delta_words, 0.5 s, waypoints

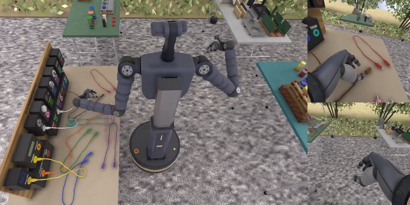R 485 941 1165, -51 85 15, 27 0 96, 13, tips 15 27 124, 16 67 126, 6 43 74, -10 40 66, -22 39 60. L -402 1230 902, 61 71 35, 50 0 -87, 14, tips 15 -27 124, 15 -67 126, 6 -43 74, -10 -40 66, -21 -39 60. Base. Camera 2057, 5 82 56, 100 -6 0

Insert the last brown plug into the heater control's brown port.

R right 0 close 1t500500500i500500499m500500500r500500500l500500500 L right 16 near 11 ccw 24 close 1t500500500i500501499m500500500r500500500l501500499 B500500500
